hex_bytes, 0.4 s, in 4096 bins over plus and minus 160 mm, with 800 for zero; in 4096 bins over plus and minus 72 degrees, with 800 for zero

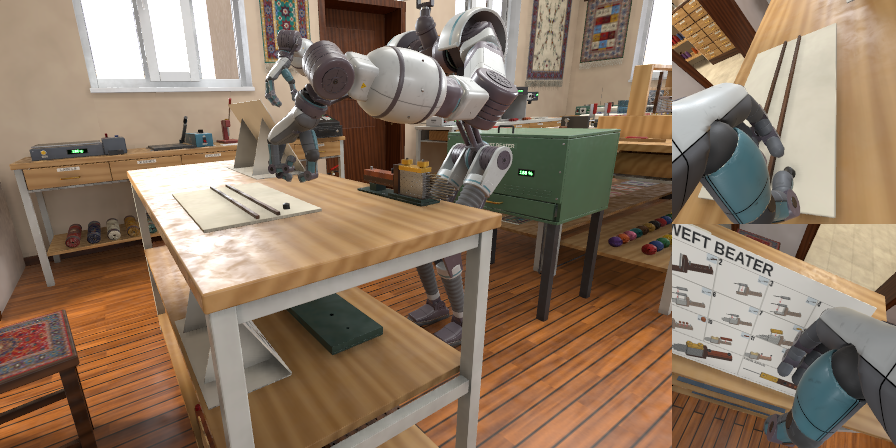R -209 -60 1673, 30 95 -3, -87 27 -41, 50, tips 21 23 153, 30 93 155, 6 93 155. L -98 146 828, 1 100 2, 86 0 -52, 9, tips 24 -38 133, 26 -79 135, 9 -54 93. Camera 1034, -1 29 96, 100 4 0

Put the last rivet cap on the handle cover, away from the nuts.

8018018008008008009268008008008008008008008008006967158CA8097FA8E5EDE800800800800800800800800800
